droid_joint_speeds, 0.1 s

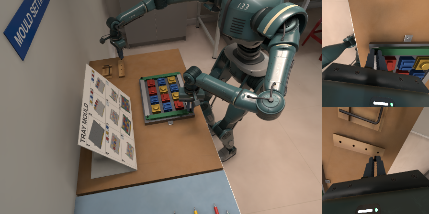R joints 74 43 -81 53 -98 80 -5, 578 -394 61, 1 0 -100, 26 -97 0, 9. L joints 61 44 -78 111 -112 89 127, 401 166 54, -1 0 -100, 88 -48 -1, 8. Torso joints 430. Base. Camera 750 720 832, -22 -61 -76, -91 41 -6

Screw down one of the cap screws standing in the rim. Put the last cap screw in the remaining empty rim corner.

[-0.02, 0.39, -0.01, 1.27, -0.07, 0.13, 0.88, 1.00, 0.16, 0.00, -0.18, -0.04, 0.09, -0.09, -2.14, 1.00, 0.000, 0.000, 0.000, 0.00]
